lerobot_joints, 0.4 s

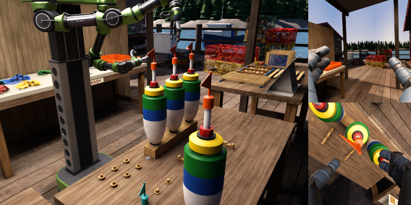R joints -36 86 32 -37 -104 -116, 697 154 625, -2 6 -100, -75 66 6, 72, tips 0 -45 146, 12 44 147, -12 43 147. L joints 0 -42 135 -102 -74 161, 176 441 470, -39 84 38, 88 46 -12, 108, tips 0 63 145, 12 -62 147, -12 -62 146. Torso joints 677. Base. Camera 1424 -938 726, -59 73 -34, 78 63 -1
{"right_j1.pos": -35.7, "right_j2.pos": 85.6, "right_j3.pos": 32.0, "right_j4.pos": -36.6, "right_j5.pos": -103.6, "right_j6.pos": -115.6, "right_grip.pos": 57, "right_thumb_x.pos": 0.0, "right_thumb_y.pos": -45.4, "right_thumb_z.pos": 145.6, "right_index_x.pos": 11.5, "right_index_y.pos": 43.9, "right_index_z.pos": 146.7, "right_middle_x.pos": -11.5, "right_middle_y.pos": 43.3, "right_middle_z.pos": 146.8, "left_j1.pos": -0.4, "left_j2.pos": -42.3, "left_j3.pos": 134.9, "left_j4.pos": -102.2, "left_j5.pos": -74.5, "left_j6.pos": 160.6, "left_grip.pos": 85, "left_thumb_x.pos": 0.0, "left_thumb_y.pos": 63.2, "left_thumb_z.pos": 145.2, "left_index_x.pos": 11.5, "left_index_y.pos": -61.7, "left_index_z.pos": 146.5, "left_middle_x.pos": -11.5, "left_middle_y.pos": -61.6, "left_middle_z.pos": 146.4, "t1.pos": 677.1, "forward.pos": 0.0, "left.pos": 0.0, "turn_left.pos": 0.0}

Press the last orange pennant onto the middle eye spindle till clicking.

{"right_j1.pos": -35.7, "right_j2.pos": 88.8, "right_j3.pos": 28.3, "right_j4.pos": -36.6, "right_j5.pos": -103.2, "right_j6.pos": -115.2, "right_grip.pos": 80, "right_thumb_x.pos": 0.0, "right_thumb_y.pos": -59.2, "right_thumb_z.pos": 145.4, "right_index_x.pos": 11.5, "right_index_y.pos": 58.5, "right_index_z.pos": 146.3, "right_middle_x.pos": -11.5, "right_middle_y.pos": 58.2, "right_middle_z.pos": 146.5, "left_j1.pos": -0.4, "left_j2.pos": -42.2, "left_j3.pos": 134.9, "left_j4.pos": -102.2, "left_j5.pos": -74.4, "left_j6.pos": 160.5, "left_grip.pos": 86, "left_thumb_x.pos": 0.0, "left_thumb_y.pos": 63.9, "left_thumb_z.pos": 145.1, "left_index_x.pos": 11.5, "left_index_y.pos": -61.9, "left_index_z.pos": 146.4, "left_middle_x.pos": -11.5, "left_middle_y.pos": -62.4, "left_middle_z.pos": 146.3, "t1.pos": 677.1, "forward.pos": -0.1, "left.pos": 0.0, "turn_left.pos": 0.0}
